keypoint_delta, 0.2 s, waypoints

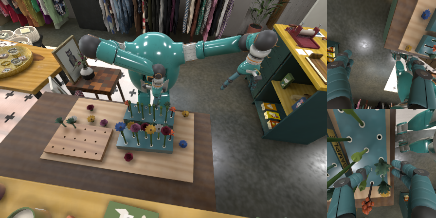R -8 694 590, -2 100 4, 15 -4 99, 46, tips 0 -32 145, 12 30 146, -12 31 146. L 388 500 537, 0 100 0, -100 0 -7, 126, tips 0 75 145, 12 -74 147, -12 -74 147. Base. Camera 823, 4 79 61, 100 -5 0

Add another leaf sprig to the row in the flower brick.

R502435499496499495497500504t500499500i500501500m500501500 L500500500499499500499500500 B500500500
